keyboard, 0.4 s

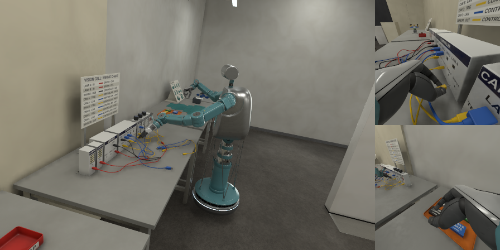R 64 462 2408, 8 75 -66, -99 0 -13, 11, tips 15 28 124, 15 66 125, 6 43 74. L -262 646 1538, -64 76 8, 12 0 99, 0, tips 18 -37 123, 16 -57 125, 7 -45 63. Base. Camera 694, 5 31 95, 99 -14 0

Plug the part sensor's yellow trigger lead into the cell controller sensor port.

L> f1 thumb -2 16 10 index -3 -14 10
